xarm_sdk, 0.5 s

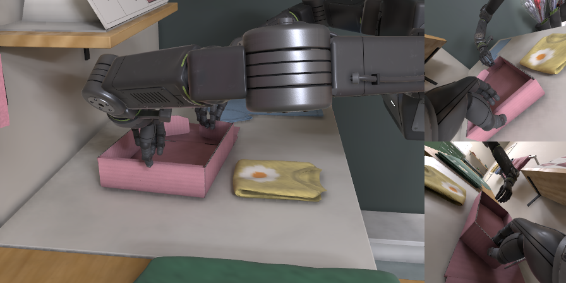R 481 -158 43, 13 28 -95, 40 86 31, 0, tips 13 34 104, 18 45 106, 3 45 106, -10 45 101, -23 40 92. L 546 135 84, -1 -14 -99, 9 99 -14, 28, tips 13 -19 104, 18 -60 105, 3 -59 105, -10 -60 103, -23 -62 91. Base. Camera 326 925 429, 13 -92 -37, -99 -14 -1
right.set_servo_cartesian([481.0, -157.7, 43.0, 162.1, -0.3, 155.1])
right.set_gripper_position(0)
right.move_thumb(13.5, 34.0, 103.7)
right.move_index(18.5, 44.9, 106.2)
right.move_middle(2.9, 44.5, 105.7)
right.move_ring(-10.2, 44.9, 101.4)
right.move_little(-22.7, 40.1, 91.6)
left.set_servo_cartesian([546.1, 135.4, 83.8, -172.0, -0.1, 174.7])
left.set_gripper_position(293)
left.move_thumb(12.6, -19.1, 104.1)
left.move_index(17.8, -59.8, 105.4)
left.move_middle(3.0, -59.2, 105.3)
left.move_ring(-10.4, -59.9, 102.5)
left.move_little(-23.3, -61.8, 91.4)
base.move(0.0, 0.0, 0.0)

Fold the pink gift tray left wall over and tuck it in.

right.set_servo_cartesian([481.1, -157.7, 42.6, 162.0, -0.3, 155.1])
right.set_gripper_position(1)
right.move_thumb(14.7, 49.1, 97.7)
right.move_index(17.2, 34.6, 102.6)
right.move_middle(3.2, 41.3, 104.1)
right.move_ring(-10.4, 43.3, 100.7)
right.move_little(-22.7, 40.0, 91.6)
left.set_servo_cartesian([546.7, 141.2, 66.9, -172.0, -0.1, 174.7])
left.set_gripper_position(290)
left.move_thumb(12.5, -19.3, 104.1)
left.move_index(17.4, -59.0, 105.1)
left.move_middle(2.9, -59.1, 105.3)
left.move_ring(-10.4, -60.1, 102.4)
left.move_little(-23.5, -62.0, 91.4)
